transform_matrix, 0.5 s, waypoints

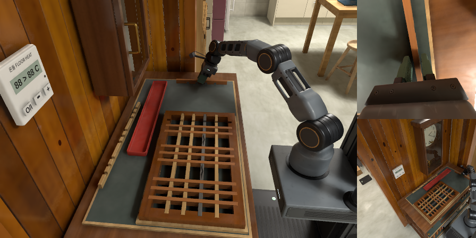R 499 -465 817, 42 0 -91, 0 -100 0, 24. Camera 455 761 1488, 11 -79 -61, -99 -12 -3
matrix: 0.907 0.002 0.420 0.499 0.001 -1.000 0.001 -0.465 0.420 0.000 -0.907 0.817; gripper: 0.024

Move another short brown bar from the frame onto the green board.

matrix: 0.907 0.002 0.421 0.498 0.001 -1.000 0.001 -0.463 0.421 0.000 -0.907 0.833
